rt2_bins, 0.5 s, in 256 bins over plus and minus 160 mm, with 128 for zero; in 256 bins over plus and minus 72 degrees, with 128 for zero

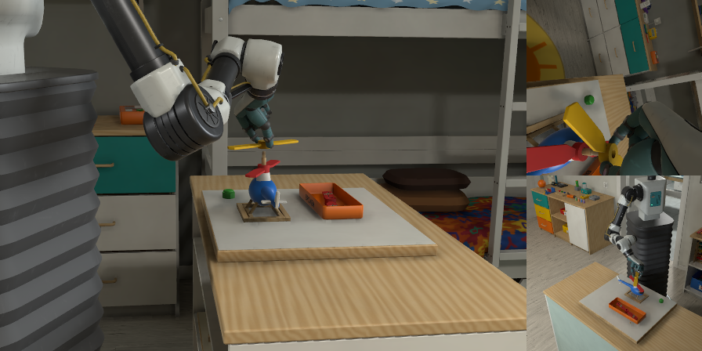R 464 -319 185, 42 -26 -87, 53 85 1, 11, tips 15 29 124, 16 65 125, 6 45 63, -10 43 56, -22 41 51. Base. Camera -952 -856 419, 92 35 -20, 36 -93 2

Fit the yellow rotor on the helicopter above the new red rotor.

0 127 128 116 128 128 128 255 128 128 128 128 128 128 128 128 128 128 128 128 128 128 128 128 128 128
